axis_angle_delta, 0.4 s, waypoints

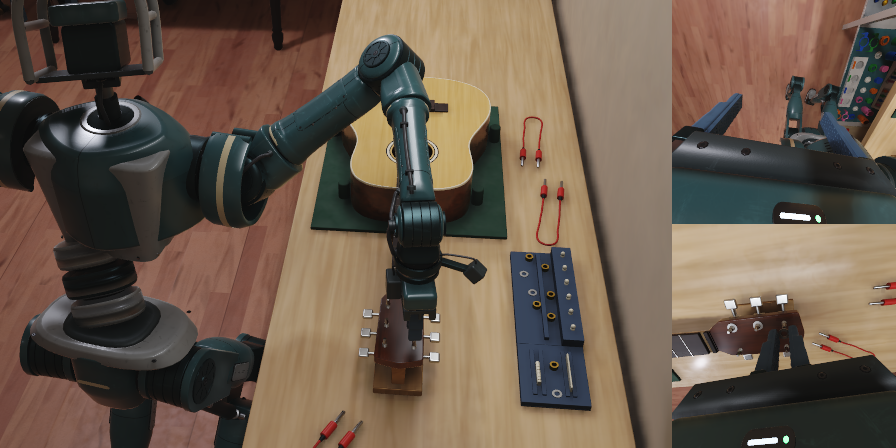R -129 -562 140, 0 0 -100, -95 -30 0, 15. L 308 281 344, 0 0 -100, 0 -100 0, 110. Base. Camera -1027 -720 1119, 73 23 -65, 28 -96 -2

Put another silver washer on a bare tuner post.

right position: 0.0 -0.1 -1.2; rotation: 0.25 0.93 0.28 0.1; gripper: 1.3
left position: 0.0 0.0 0.0
base: 0.0 0.0 0.0
